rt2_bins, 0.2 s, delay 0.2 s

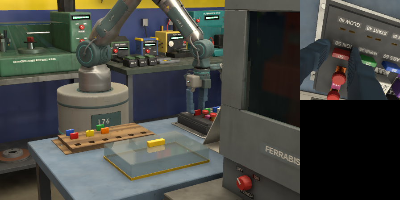R 513 263 64, -1 -1 -100, 1 100 -1, 36. Base. Camera 1811 -702 499, -85 48 -24, 49 87 0

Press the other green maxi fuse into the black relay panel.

0 120 100 142 128 128 128 153 128 128 128
